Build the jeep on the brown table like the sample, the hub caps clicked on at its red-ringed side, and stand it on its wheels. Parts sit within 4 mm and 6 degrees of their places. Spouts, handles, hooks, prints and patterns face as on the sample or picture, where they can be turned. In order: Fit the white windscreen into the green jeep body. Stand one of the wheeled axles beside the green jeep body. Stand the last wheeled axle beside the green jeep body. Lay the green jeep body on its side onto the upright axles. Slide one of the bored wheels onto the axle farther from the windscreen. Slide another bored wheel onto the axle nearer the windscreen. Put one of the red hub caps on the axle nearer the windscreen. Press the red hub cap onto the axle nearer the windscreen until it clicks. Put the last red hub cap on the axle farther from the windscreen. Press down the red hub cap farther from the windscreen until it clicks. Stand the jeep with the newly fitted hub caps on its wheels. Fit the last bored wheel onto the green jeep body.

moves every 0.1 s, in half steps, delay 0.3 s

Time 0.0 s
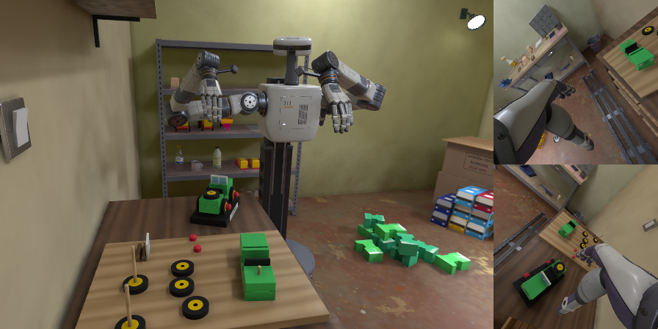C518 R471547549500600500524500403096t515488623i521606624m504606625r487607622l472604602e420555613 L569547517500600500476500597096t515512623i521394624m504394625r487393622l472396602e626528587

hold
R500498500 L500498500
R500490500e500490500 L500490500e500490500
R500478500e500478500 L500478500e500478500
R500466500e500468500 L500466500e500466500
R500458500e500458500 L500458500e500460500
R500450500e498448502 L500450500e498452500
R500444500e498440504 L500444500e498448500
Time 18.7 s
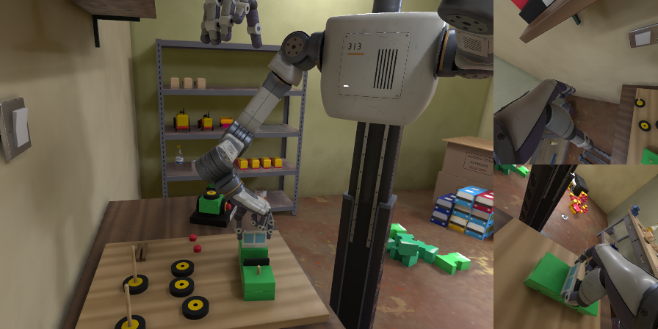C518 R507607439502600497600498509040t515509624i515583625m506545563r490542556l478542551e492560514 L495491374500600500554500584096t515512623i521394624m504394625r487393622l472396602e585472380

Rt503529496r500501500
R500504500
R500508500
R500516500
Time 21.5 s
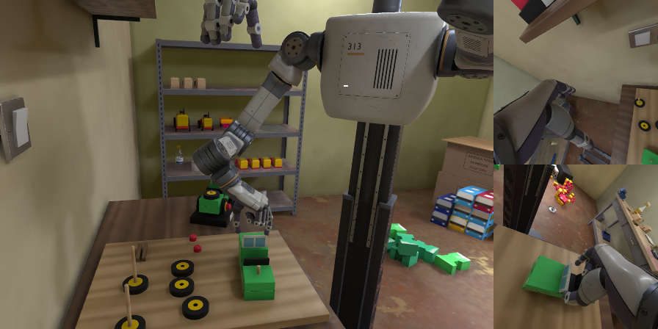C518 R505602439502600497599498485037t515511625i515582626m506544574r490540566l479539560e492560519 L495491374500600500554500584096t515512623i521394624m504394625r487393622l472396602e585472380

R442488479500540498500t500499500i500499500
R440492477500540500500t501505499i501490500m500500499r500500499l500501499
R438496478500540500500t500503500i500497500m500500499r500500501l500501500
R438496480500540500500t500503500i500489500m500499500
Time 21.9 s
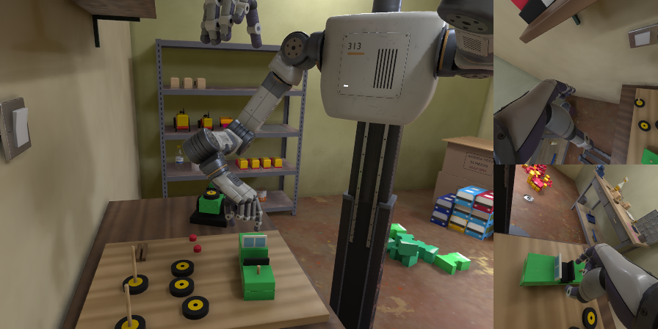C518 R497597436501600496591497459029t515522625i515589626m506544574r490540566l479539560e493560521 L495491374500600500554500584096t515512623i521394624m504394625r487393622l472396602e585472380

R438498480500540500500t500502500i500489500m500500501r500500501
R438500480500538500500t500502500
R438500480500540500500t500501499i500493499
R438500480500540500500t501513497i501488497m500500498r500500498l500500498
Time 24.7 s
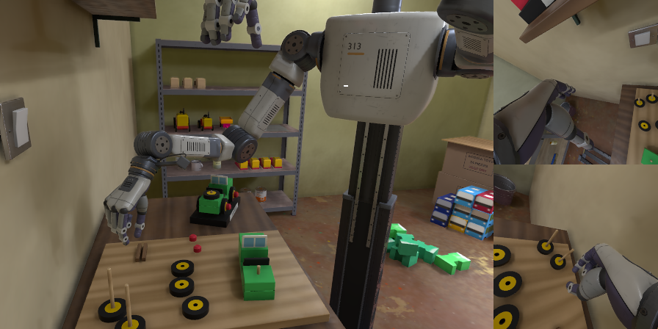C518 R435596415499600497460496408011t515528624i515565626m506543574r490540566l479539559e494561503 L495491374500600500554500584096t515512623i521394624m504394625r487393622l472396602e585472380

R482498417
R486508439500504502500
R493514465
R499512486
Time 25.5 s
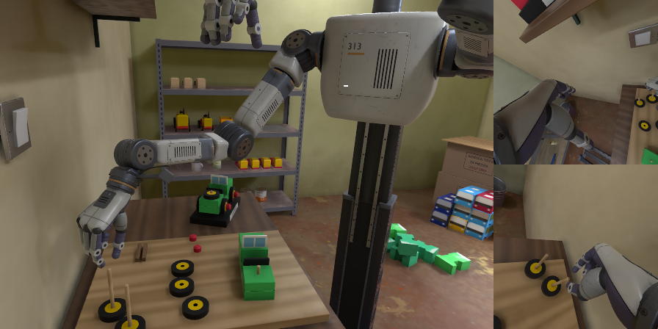C518 R430597394498600497456496410011t515528624i515565626m506543574r490540566l479539559e490554482 L495491374500600500554500584096t515512623i521394624m504394625r487393622l472396602e585472380

R498504500
R498510500
R498520500
R500530498
R500534498
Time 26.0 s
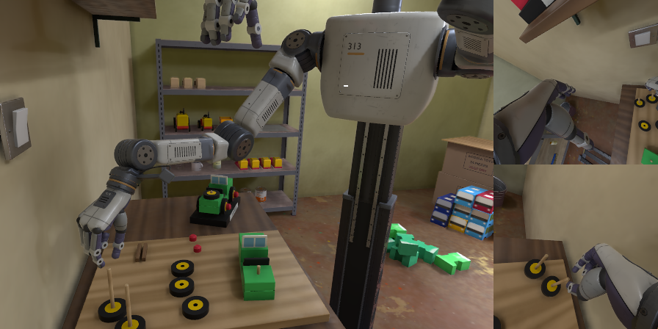C518 R430597394498600497456496410011t515528624i515565626m506543574r490540566l479539559e490554482 L495491374500600500554500584096t515512623i521394624m504394625r487393622l472396602e585472380

R500532498t500505500i500494500
R500524500
R500518500t500505500i501494500
Rt500504500i501494500
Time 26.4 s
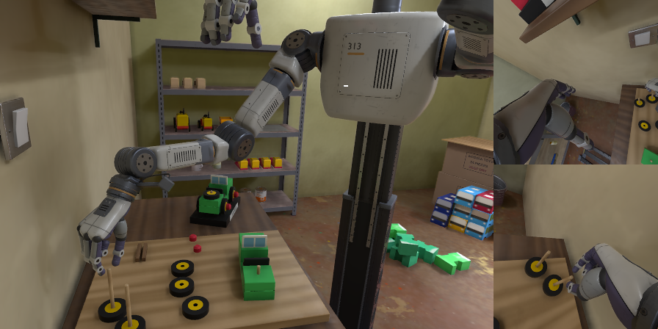C518 R430602394498600497456496410011t515528624i515565626m506543574r490540566l479539559e491554482 L495491374500600500554500584096t515512623i521394624m504394625r487393622l472396602e585472380

Rt500504500i501494500
Rt500504500i501493500
Rt500501500i500497499
Rt501505498i501494497m500500499r500500499
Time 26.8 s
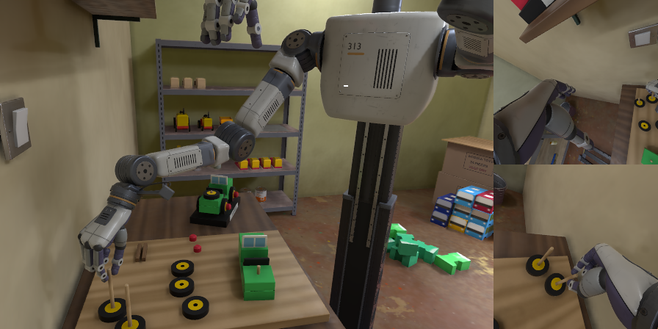C518 R430606394498600497456496410001t515534624i516557626m506543574r490540566l479539559e491554481 L495491374500600500554500584096t515512623i521394624m504394625r487393622l472396602e585472380

R500498500t501510496i501491496m500500497r500500497l500500498
R502490500t502515495i502491496
R506476501i502493496m500500497r500500497l501500497
R519456506500498498500t502514496i501493497m500500497r500500497
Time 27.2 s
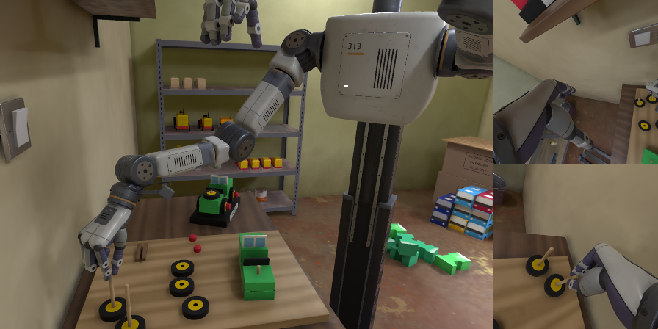C518 R430606394498600497456496410000t515533625i517552626m506543574r490540566l479539559e491554481 L495491374500600500554500584096t515512623i521394624m504394625r487393622l472396602e585472380

R537438513500494498500t502514496i501492496m500500497r500500497l501501498
R566436520500488500500t502509497m500500497r500500497l500500498
R589442526500484500500t502510497i502489496m500500497r500500497l500500498e530534543
R603452529502482500500i502488496m500500497l500500498
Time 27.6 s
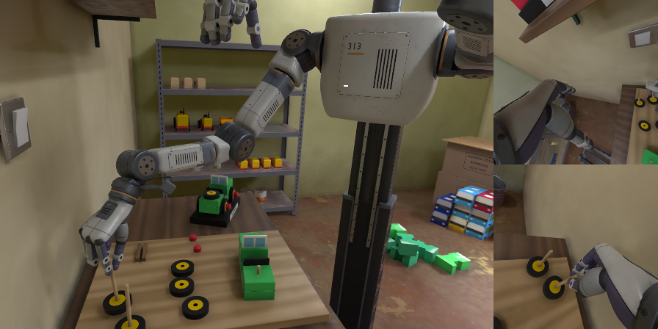C518 R432601394498600497457496410000t515536624i517554626m506543570r490540562l479539556e491555483 L494491374500600500554500584096t515512623i521394624m504394625r487393622l472396602e585472380

R609460530502482500500m500500497r500501497l500501498
R615470532500482498500m500500497l500501498
R615474532500482498500
R616478534500480498500
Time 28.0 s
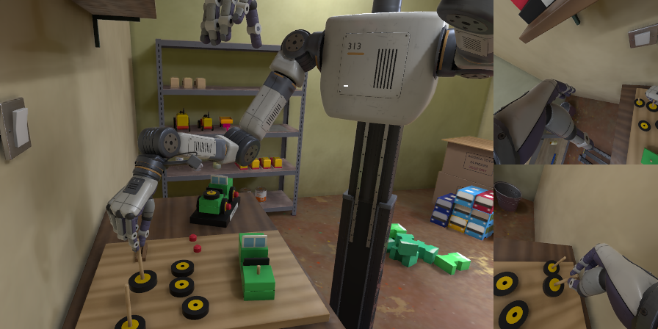C518 R450589399498600497467496406000t515536624i517554626m506543566r490540559l479540553e498562494 L495491374500600500554500584096t515512623i521394624m504394625r487393622l472396602e585472380

R616482534502480498500m500501499r499501499l500501499
R618486535502480498500
R618486537500482498500
R616490540500482498500
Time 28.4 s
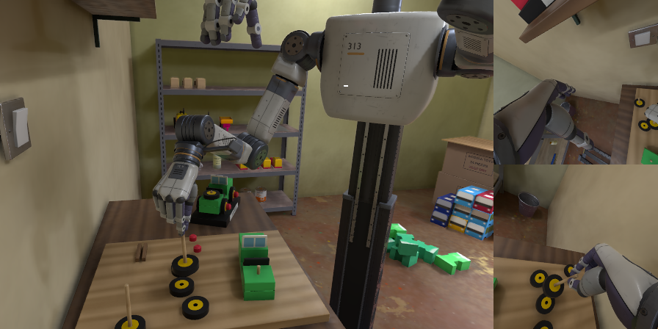C518 R470584405498600496477496403000t515536624i517554626m506543564r490541557l479541552e503566501 L495491374500600500554500584096t515512623i521394624m504394625r487393622l472396602e585472380

R614494542502482500500
R615498546502480500500e546512546
R611504550500482498500e549510552
R608510556500482498500e550506562
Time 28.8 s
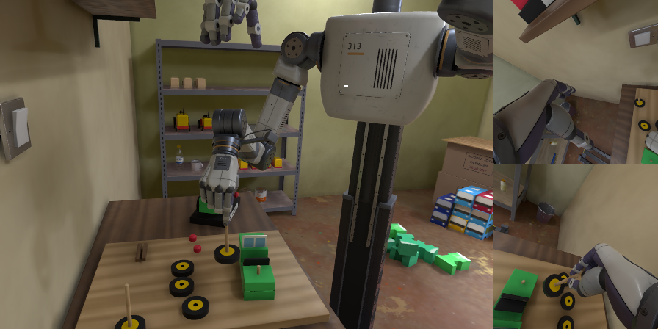C518 R493581413500600496489496401000t515536624i517554626m506544563r490542556l478542551e511570510 L495491374500600500554500584096t515512623i521394624m504394625r487393622l472396602e585472380

R602518563500482500500
R589530568500480500500
R571544574502482500500t502509497i501491496m500501500r500501500
R545558576502482498500t502508498i500492497
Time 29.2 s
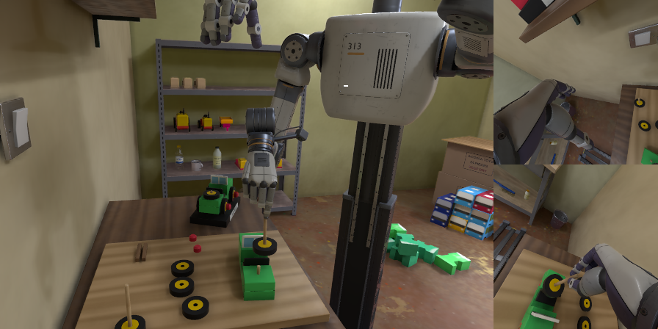C518 R515582423500600496502496400000t515536624i517554626m506544563r490542556l478542551e520572520 L495491374500600500554500584096t515512623i521394624m504394625r487393622l472396602e585472380

R521568576500482498500t502504499i500495498m500500501
R496570569500482498500t501504499m500499502r500500502l501499501
R481566558500482500500m500499503l501499502
R477550536500486500500r500499502e470468541
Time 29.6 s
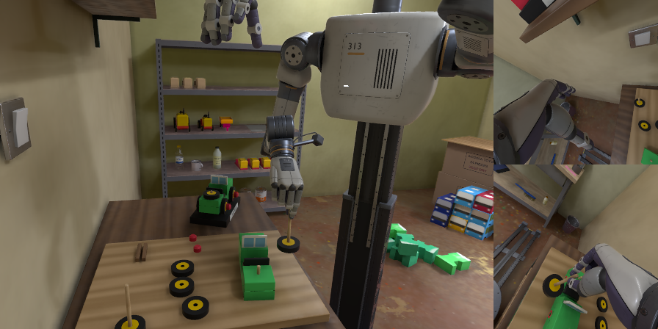C518 R530589437500600497514497401000t516536624i517554626m506545563r490542556l478542551e526568539 L495491374500600500554500584096t515512623i521394624m504394625r487393622l472396602e585472380

R484534520500490500500
R493522507
R498516502
R500510500
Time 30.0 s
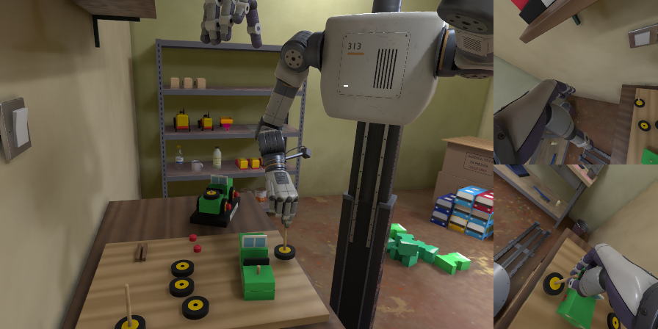C518 R528602448501600496526496404000t516535624i517554626m506544566r490542558l479541553e520559554 L494491374500600500554500584096t515512623i521394624m504394625r487393622l472396602e585472380

R500506500
hold
R500502500
hold
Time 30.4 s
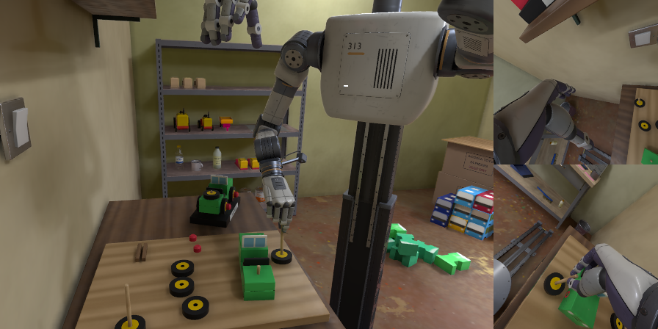C518 R527606449501600496528496404000t516535624i517554626m506544566r490542558l479541553e519559555 L495491374500600500554500584096t515512623i521394624m504394625r487393622l472396602e585472380

hold
hold
Rt500503499i500497499
R500502500t500501500i500499500
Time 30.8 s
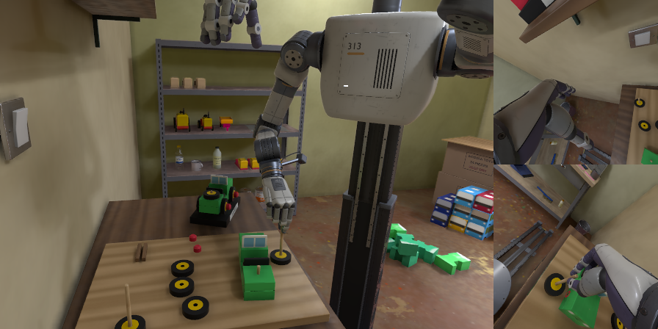C518 R527606449501600497528496404000t516535624i517554626m506544566r490542558l479541553e520559555 L495491374500600500554500584096t515512623i521394624m504394625r487393622l472396602e585472380

Rt500498500i500502500
R498498500t500496500i500504500
R496490498t500491500i499511499m500500502r500500502l500500502
R487482493t500493500m500499505
R472474480500502500500t499497500i499507500m500499505
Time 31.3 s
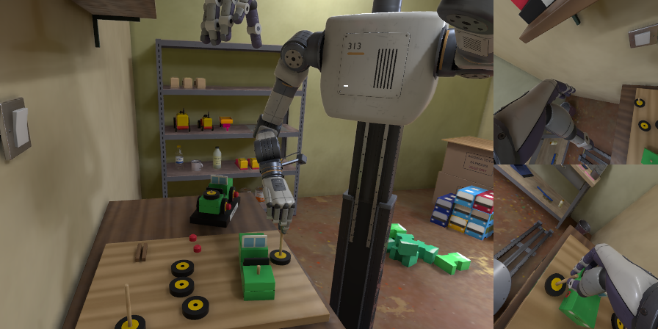C518 R527606449501600497528496404001t516534625i516556626m506544566r490542558l479541553e520559555 L495491374500600500554500584096t515512623i521394624m504394625r487393622l472396602e585472380

R453470468500506500500i499502500m500500505r500500502l500500502
R433468452500512500500m500500502
R418472441500518500500m500500502r500500502
R412476434500520500500m500500502r500500502l500500502e474524430
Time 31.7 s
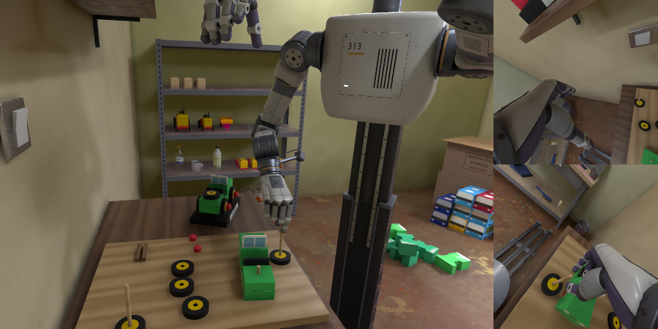C518 R524603448501600497527496404012t516527624i516565625m506543570r490542560l478541555e517559553 L495491374500600500554500584096t515512623i521394624m504394625r487393622l472396602e585472380

R411480432500520500500r500500502e475524426
R413484430500520500500r500500502
R413488430500520500500
R415490427500522500500r500499501l501499501
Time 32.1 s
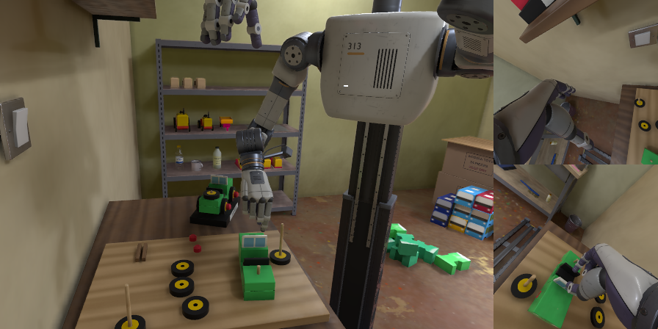C518 R507597435501600497516496401012t515528624i515566625m507543574r490541563l478540557e510564538 L494491374500600500554500584096t515512623i521394624m504394625r487393622l472396602e585472380

R415492427500522500500r500499501
R415494425500520502500
R415494425500520502500r500499501l500499501
R415496425498520502500
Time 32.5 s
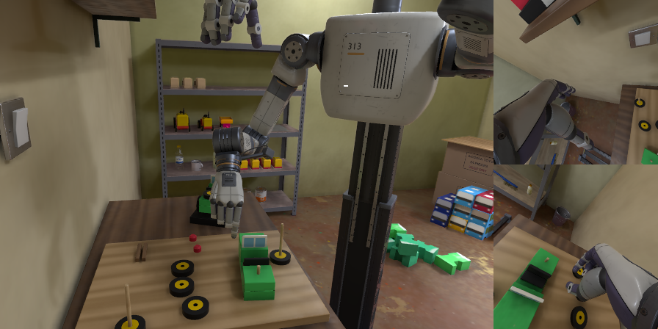C518 R490595421501600497501497400012t515528624i515566625m507543574r490541565l478540559e503566522 L495491374500600500554500584096t515512623i521394624m504394625r487393622l472396602e585472380

R415496425498520502500
R415498427498520502500
R415500425500520500500e484480411
R415502427500522500500
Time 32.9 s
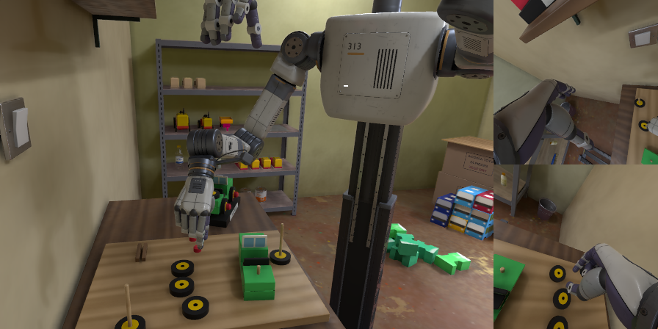C518 R475594408500600497489497401012t515528624i515566625m507543574r490540566l478539560e499565509 L495491374500600500554500584096t515512623i521394624m504394625r487393622l472396602e585472380

R417504427500522502500
R426506436498520502500
R437510448498520502500
R459514466498516502500
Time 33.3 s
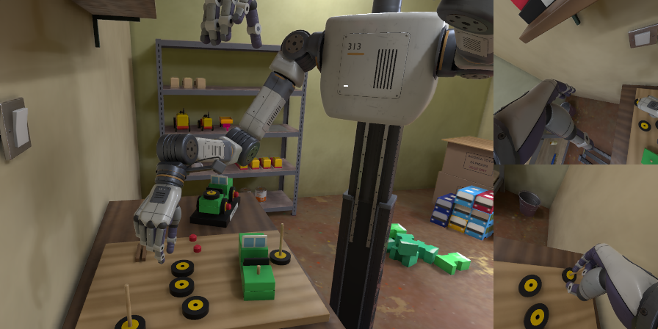C518 R458594393500600497476497403012t515528624i515566625m507543574r490540566l478539560e495560492 L495491374500600500554500584096t515512623i521394624m504394625r487393622l472396602e585472380

R476514482500512502500
R491510495
hold
R500502500
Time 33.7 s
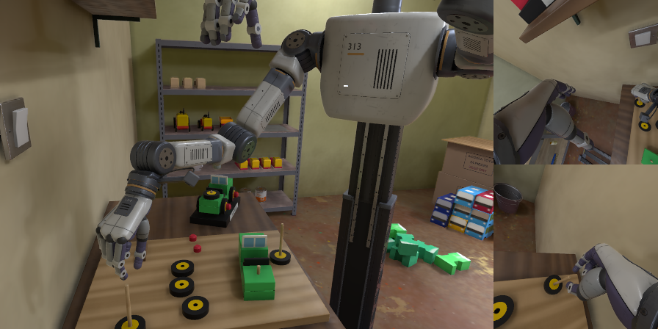C518 R445595382499600497463497407012t515528624i515566625m507543574r490540566l478539560e492554478 L494491374500600500554500584096t515512623i521394624m504394625r487393622l472396602e585472380

hold
hold
R498504500
R498510500
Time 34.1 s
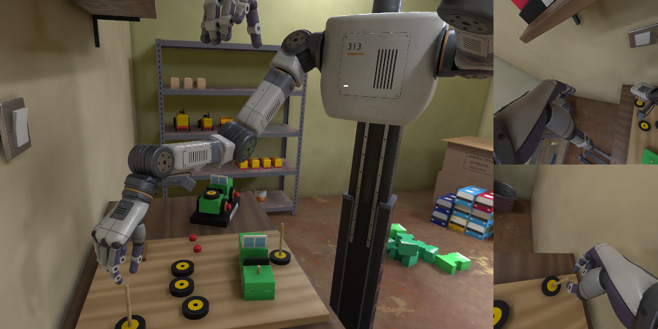C518 R444597382499600497461497408012t515528624i515566625m507543574r490540566l478539560e492554477 L495491374500600500554500584096t515512623i521394624m504394625r487393622l472396602e585472380

R498520500
R500530500
R500534498
R500534498t500505500i500496500
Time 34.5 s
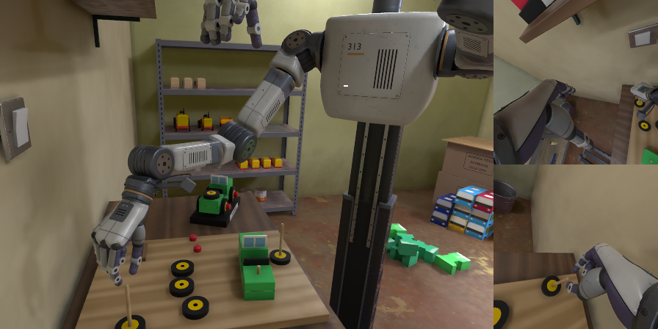C518 R444598381499600497461497408012t515528624i515566625m507543574r490540566l478539560e493554477 L495491374500600500554500584096t515512623i521394624m504394625r487393622l472396602e585472380

R500524498
R500518500500502500500t500505500i501495500
Rt500505500i501495500
Rt500504500i501495500
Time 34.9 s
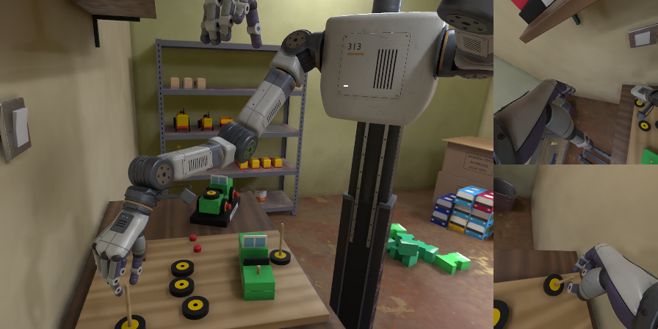C518 R444604381499600497461497408010t515529624i515565625m507543574r490540566l478539560e493554476 L495491374500600500554500584096t515512623i521394624m504394625r487393622l472396602e585472380

Rt500505500i500495500
Rt500505500i500495500
Rt500502500i500498500
R502498500t500504498i501495498m500500499l501501499
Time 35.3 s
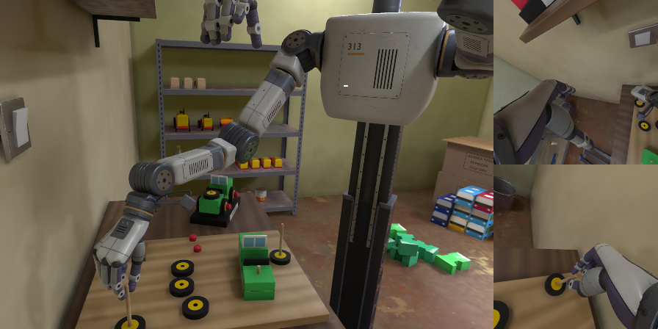C518 R444606381499600497460497408000t515536625i516558625m507543574r490540566l478539560e494554476 L495491374500600500554500584096t515512623i521394624m504394625r487393622l472396602e585472380

R504490502t501509496i502491496m500500497r500500497l501501498
R512480503t501512496i502489496l501500497
R531464509500498500500t501511496m500500497r500500497l501500497
R556454517500494500500m500500497r500500497
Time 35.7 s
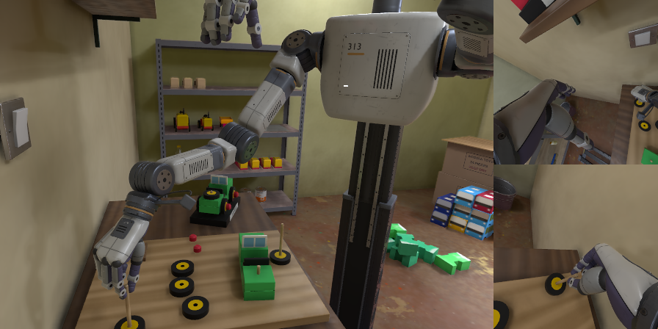C518 R444606381499600497460497408000t515537625i516557626m507543574r490540566l479539560e494554476 L495491374500600500554500584096t515512623i521394624m504394625r487393622l472396602e585472380

R583452525500492500500m500500497r500500497l500500498
R601454529500490500500m500500497r500500497l500500498
R609458532500488500500
R611462532500486500500m500500497r500501497l500501498
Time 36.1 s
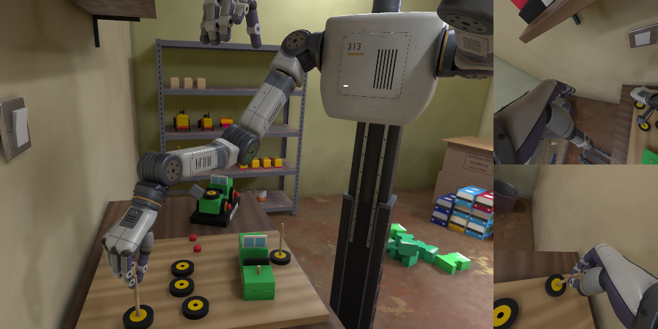C518 R450600383499600497462497408000t515538624i516556625m507544570r490540562l479539556e495557480 L494491374500600500554500584096t515512623i521394624m504394625r487393622l472396602e585472380

R614468534502486498500
R614472534502488498500m500500497l500501498
R616478536500488498500
R616480536500488500500m500501498r499501499
